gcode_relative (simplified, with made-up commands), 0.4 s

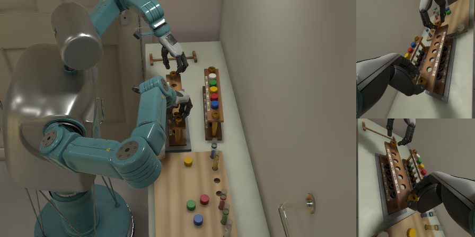R 444 -57 139, 0 0 -100, 77 63 0, 21, tips 15 29 124, 21 65 125, 4 65 125. L 447 189 149, -1 0 -100, -76 65 1, 32, tips 15 -23 124, 21 -71 125, 4 -71 125. Base. Camera 367 -965 1066, 6 70 -72, 100 -8 0

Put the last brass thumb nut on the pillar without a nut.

T1 G91 G1 X-0.7 Y-0.8 Z-12.1 A0.0 B0.0 C0.0 S6.2
T1 M100 (thumb) -0.9 -6.8 2.0
T1 M100 (index) 0.6 4.7 1.0
T1 M100 (middle) -0.3 2.6 0.5
T2 G91 G1 X0.0 Y0.0 Z0.0 A0.0 B0.0 C0.0 S32.7
